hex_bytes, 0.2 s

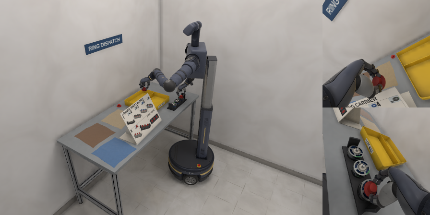R 218 1172 2231, 0 100 0, -99 0 -12, 35, tips 15 22 124, 24 71 125, 7 71 126, -10 40 62, -21 39 57. L -157 919 1891, -13 99 5, 93 14 -35, 20, tips 15 -28 124, 24 -61 125, 6 -65 126, -10 -43 56, -22 -42 51. Base. Camera 1246, 0 51 86, 100 0 0

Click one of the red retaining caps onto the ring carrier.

7C18596EE7FF80280DB998008447F38037E67FA8007DE7F280180580B800800800800800800800800800F2D800800800800800800800800800800800800800800800800800800
